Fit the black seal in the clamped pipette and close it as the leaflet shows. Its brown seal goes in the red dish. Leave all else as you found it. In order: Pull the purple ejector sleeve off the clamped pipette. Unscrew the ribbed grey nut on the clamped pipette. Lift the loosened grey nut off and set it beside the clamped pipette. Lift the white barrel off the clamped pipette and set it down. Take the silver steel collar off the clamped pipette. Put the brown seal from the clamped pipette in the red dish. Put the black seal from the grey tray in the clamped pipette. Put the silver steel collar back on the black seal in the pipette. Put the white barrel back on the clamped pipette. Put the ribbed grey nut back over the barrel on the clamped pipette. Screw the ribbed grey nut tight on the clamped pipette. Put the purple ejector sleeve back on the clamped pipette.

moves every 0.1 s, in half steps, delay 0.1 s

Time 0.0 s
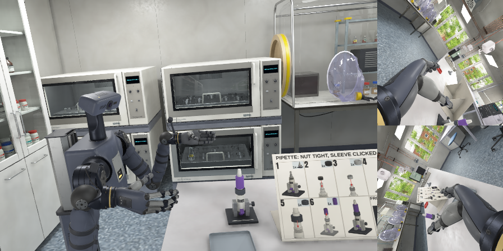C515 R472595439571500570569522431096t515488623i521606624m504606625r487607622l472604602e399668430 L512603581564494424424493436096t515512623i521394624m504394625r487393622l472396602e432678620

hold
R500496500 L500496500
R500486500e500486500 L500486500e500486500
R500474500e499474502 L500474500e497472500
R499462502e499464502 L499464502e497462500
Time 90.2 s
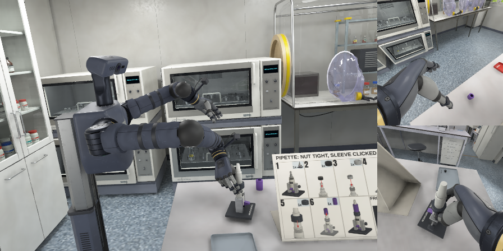C515 R539636501547587484467500406025t513525624i522565625m506566625r490543556l478542551e495563469 L527579571551584482466500406096t515512623i521394624m504394625r487393622l472396602e478549633

R497490498500538500500t507536485e507486538
R498488499498538499500e505502529
R497490498500536500500e505500529
R498490496500536500500e504492531
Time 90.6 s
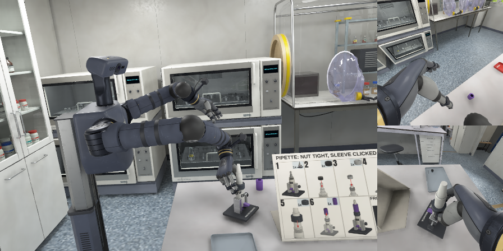C515 R539636500541587472444500417025t513525624i522565625m506566625r490543556l478542551e496563474 L527579572551584482466500406096t515512623i521394624m504394625r487393622l472396602e478549633

R498488496500536500500e503498525
R497490498500538500500e501506518
R497490498498538499500e501512516
R498490496498536499500
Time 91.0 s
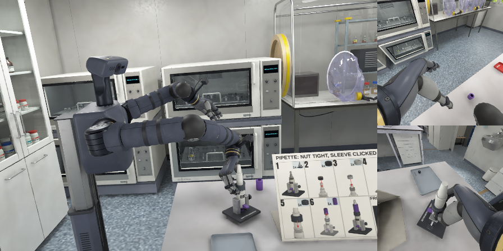C515 R539636498531587462422500437025t513525624i522565625m506566625r490543556l478542551e497563480 L527579572551584482466500406096t515512623i521394624m504394625r487393622l472396602e478549633

R498490496500536500500t508536485
R500490497501538498500
R500488497500538497500
R500488497498536499500
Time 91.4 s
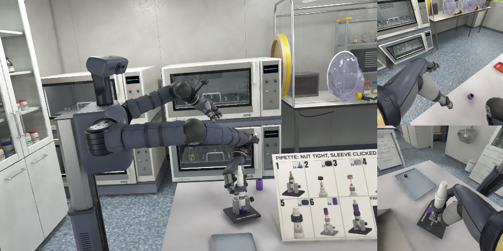C515 R539636496517587453406500465025t515525624i522566625m506566625r490543556l478542551e498569484 L527579571551584482466500406096t515512623i521394624m504394625r487393622l472396602e478549633

R500490497500534500500e501508526 Le500502500
R498492499500530500500e501496526
R500490500500522497500e500498523 Le500500500
R497494500500514497500e499502514 Le500502500
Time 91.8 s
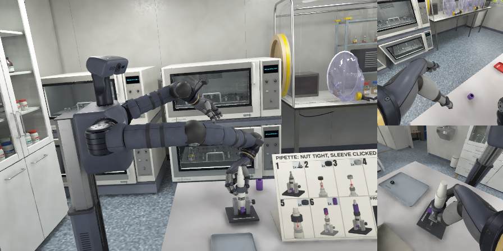C515 R540636495507587451401500486025t515525624i522566625m506566625r490543556l478542551e498571488 L527579571551584482466500406096t515512623i521394624m504394625r487393622l472396602e478549633

R494500501
R496502499
R497502500
R498498503
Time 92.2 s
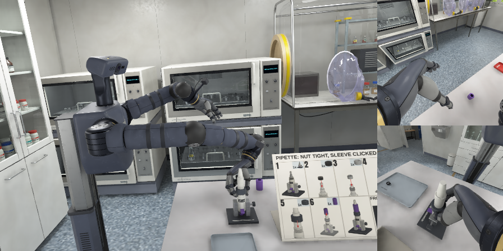C515 R539638495505587451401500490025t515526624i522566625m506566625r490543556l478542551e498572490 L527579571551584482466500406096t515512623i521394624m504394625r487393622l472396602e478550633

hold
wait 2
R498500503
R498502503
hold
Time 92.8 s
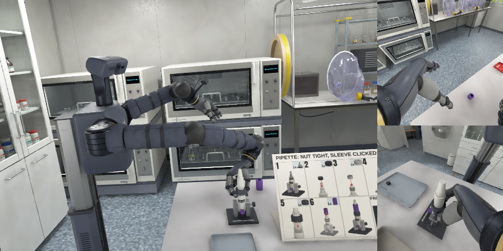C515 R539638495506587450401501490025t516525624i523566625m506566625r490543556l478542551e498572490 L527579571551584482466500406096t515512623i521394624m504394625r487393622l472396602e478550633

hold
R500506500t504528490i499485495m499487494
R501502498t501510498i500495499m500495499
R501500498t500499500i500501500m500501500
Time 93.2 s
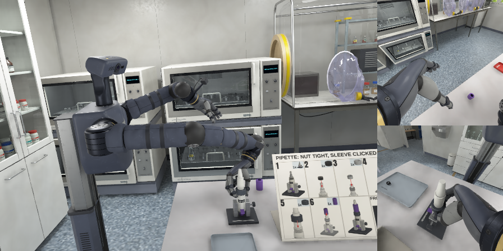C515 R539639495506587451401501489026t516525624i524566625m506566625r490543556l478542551e497573490 L526579572551584482466500406096t515512623i521394624m504394625r487393622l472396602e478550633

R501498498t500498500i499502500m500502500
R501488498502502501500t500497500i499503500m500503500
R501476498503502502500t500496500i499503500m500503500
R501470498504500501500t500489500i500511500m500512500r500498504l500499501
